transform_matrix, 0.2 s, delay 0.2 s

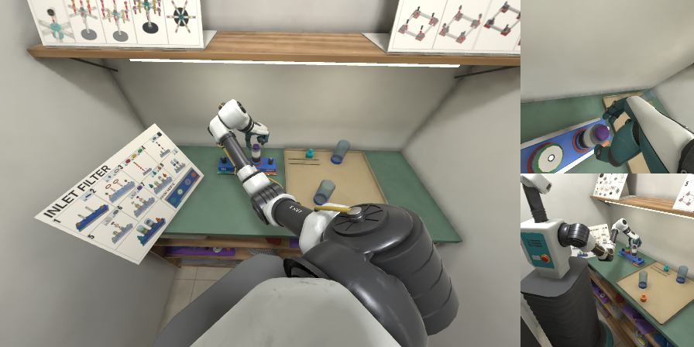R 527 -399 159, 0 1 -100, 4 -100 -1, 47, tips 15 16 124, 24 78 126, 6 78 125, -10 41 64, -21 40 58. Base. Head -38 50. Camera 60 -51 669, 49 -39 -77, -62 -79 1
matrix: 0.999 0.036 -0.003 0.527 0.036 -0.999 0.006 -0.399 -0.002 -0.006 -1.000 0.159; gripper: 0.047; thumb: 0.015 0.016 0.124; index: 0.024 0.078 0.126; middle: 0.006 0.078 0.125; ring: -0.010 0.041 0.064; little: -0.021 0.040 0.058
base: 0.000 0.000 0.000
head: -0.664 0.872

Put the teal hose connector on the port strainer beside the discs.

matrix: 1.000 -0.003 0.002 0.509 -0.003 -1.000 0.001 -0.445 0.002 -0.001 -1.000 0.181; gripper: 0.046; thumb: 0.015 0.017 0.124; index: 0.024 0.079 0.125; ring: -0.010 0.041 0.066; little: -0.021 0.040 0.059
